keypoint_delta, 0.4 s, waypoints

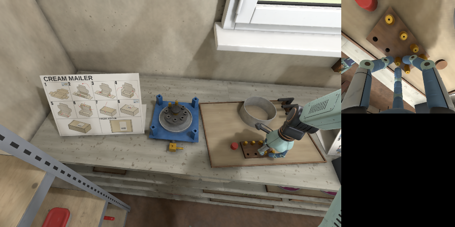R 424 679 290, 0 100 0, 95 1 32, 25, tips 0 -21 146, 18 10 147, -18 10 147. Base. Camera 1545, 0 81 59, 100 0 0

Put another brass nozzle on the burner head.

R500507500505499502496499499t500502501i499500500m502499499 B500500500
